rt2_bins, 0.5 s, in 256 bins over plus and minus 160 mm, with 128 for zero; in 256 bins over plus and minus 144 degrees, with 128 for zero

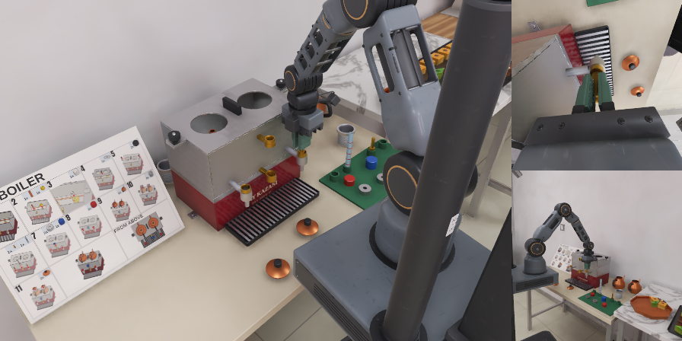R 469 -55 923, 0 0 -100, -99 -15 0, 9. Base. Camera -268 540 1604, 66 -40 -63, -55 -83 -5

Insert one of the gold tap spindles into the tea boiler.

0 128 127 126 128 128 128 185 128 128 128
